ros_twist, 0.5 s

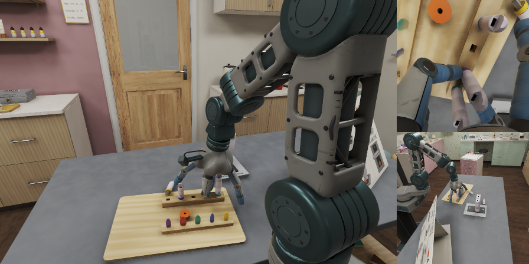R 503 134 909, 12 9 -99, 85 -53 5, 11, tips 0 -14 155, 98 0 155, 0 15 156, -98 0 155. Base. Camera 34 297 1322, 88 -25 -41, -27 -96 0

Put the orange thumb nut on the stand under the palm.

twist: {linear: {x: -0.001, y: 0.000, z: 0.019}, angular: {x: -0.02, y: 0.01, z: 0.00}}
gripper: {position: 0.000}
thumb: {thumb_x: 0.000, thumb_y: 0.000, thumb_z: 0.000}
index: {index_x: 0.002, index_y: 0.000, index_z: 0.000}
middle: {middle_x: 0.000, middle_y: 0.000, middle_z: 0.000}
ring: {ring_x: 0.000, ring_y: 0.000, ring_z: 0.000}
cmd_vel: {linear: {x: 0.000, y: 0.000}, angular: {z: 0.000}}
